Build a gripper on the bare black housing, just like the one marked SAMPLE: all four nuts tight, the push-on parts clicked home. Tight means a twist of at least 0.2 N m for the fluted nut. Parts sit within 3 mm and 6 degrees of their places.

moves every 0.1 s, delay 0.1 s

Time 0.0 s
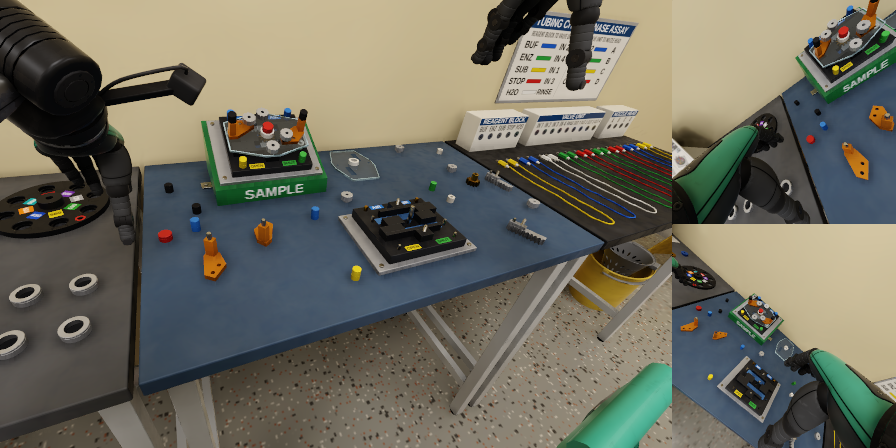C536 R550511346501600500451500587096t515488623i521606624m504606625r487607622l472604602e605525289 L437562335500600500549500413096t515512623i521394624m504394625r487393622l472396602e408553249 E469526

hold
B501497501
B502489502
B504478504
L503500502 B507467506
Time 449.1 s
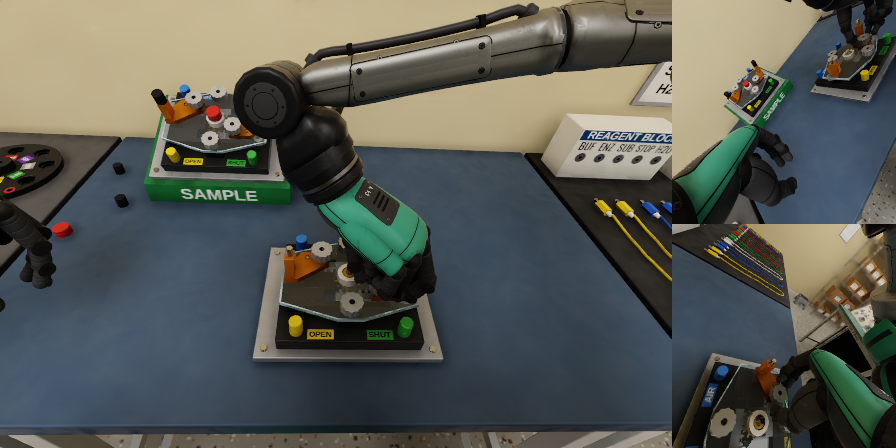C543 R514573304503600499592496461030t514524624i524569625m506569625r490542561l478540556e566505300 L425565294500600500458500409021t515472625i524435626m506436626r490460566l478461560e374555209 E484532

R500500500500501500500t501505500i500496500m500495500
R500499499500502500500l501499503
R500500499500504500500t500503499i500499500m500499499l500500501
R500500500500510500500t501514496i499494499m500495498r500500498l500500499
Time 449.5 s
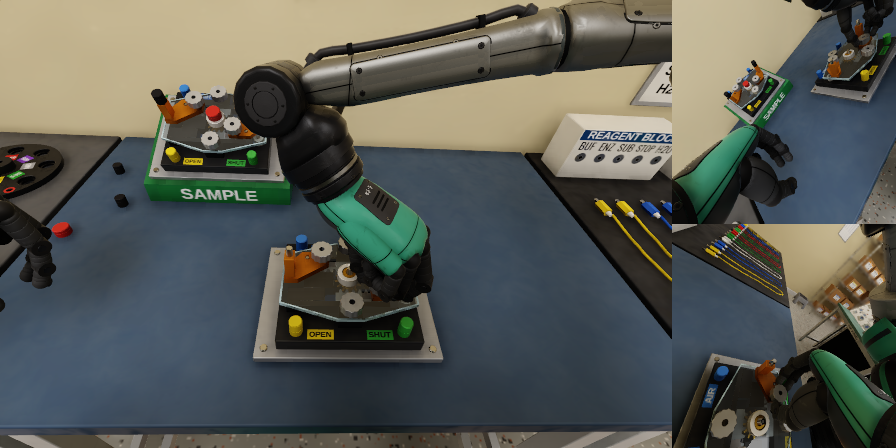C543 R514573304503600499591496460022t515528624i524566625m506565625r490541566l479539559e566505300 L425565294500600500458500409021t515472625i524435626m506436626r490460566l478461560e374555209 E484532

R501500500500527500500t502524492i498489497m500490496r500500497l501500497e506501499
R501499501500545500500t503527490i498486496m499487495
R501499500500557500500t504525490r500500497l501501497e523504495
R501500500500561500500t504524492r500500497
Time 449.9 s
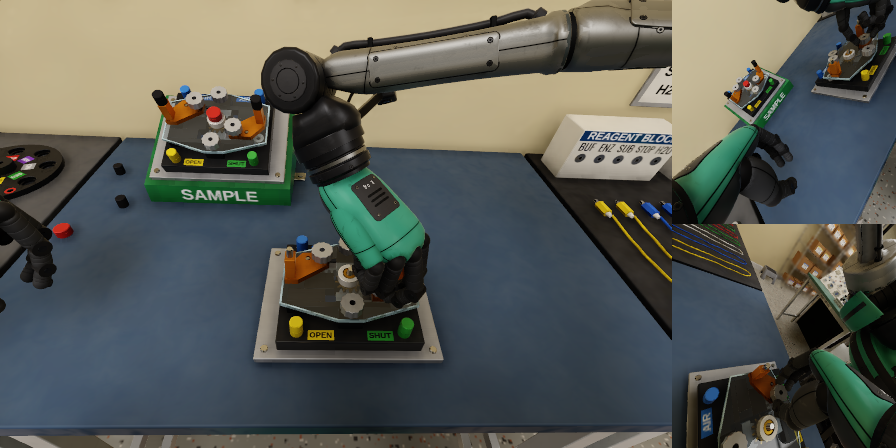C543 R514574304503600498565496424018t514531623i524565625m506564624r490541563l479539557e569506300 L425565294500600500458500409021t515472625i524435626m506436626r490460566l478461560e374555209 E484532

R501499500500563500500t504520493i498489496m500490496l500500498e540507487
R502499500499559501500t503517494i498491497m500492497r500500497l500500498
R501499499499539501500t503514496i498493498m501494498l500500498e533513488
Rt503512497i499494499m501495499r500501497l500501498
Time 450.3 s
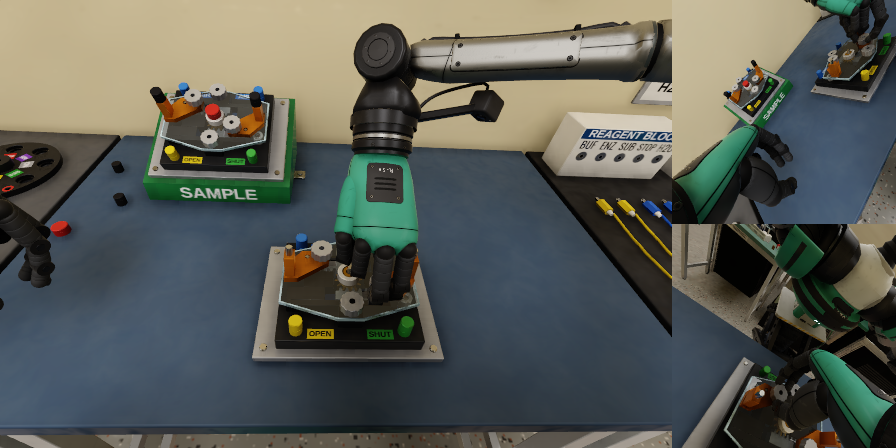C543 R514573304501600496488496401018t514531624i524564625m505564624r490541559l479540554e583509295 L425564294500600500458500409021t515472625i524435626m506436626r490460566l478461560e374554209 E484532

R500499499500503500500t503511497l500501498
Rt503510497i499495498m500495498
Rt503508498i499496499m500497499r499501499l500501499
Rt502507499i499497499l500501499
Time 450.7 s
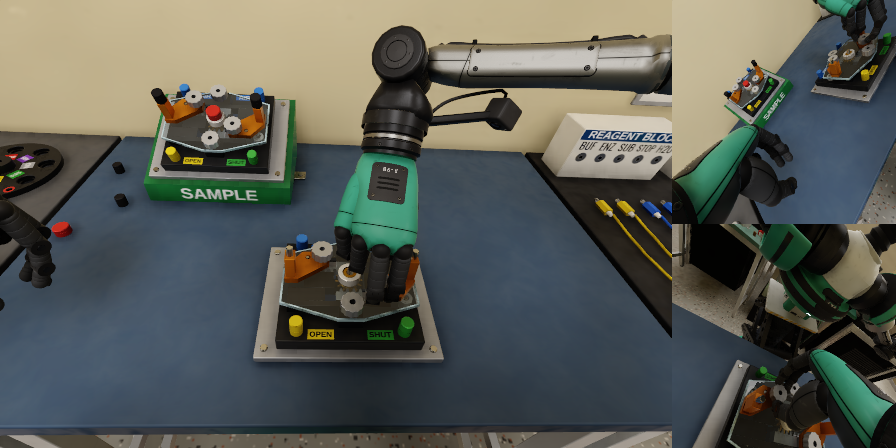C543 R514573304501600496481496402019t515530624i524564625m507564625r490541557l479541552e587511294 L425565294500600500458500409021t515472625i524435626m506436626r490460566l478461560e374554209 E484532

Rt502508498i499496499r500501499
R500500499500499500500t501504499i499498499m500498499
R500500499500497500500t500500499i500500499m500499500r500499500l500499501
R500500499500484500500t500499500i500501500m500501500r500499501
R499500500500461500500t500499500i500502500m500502500e471494513
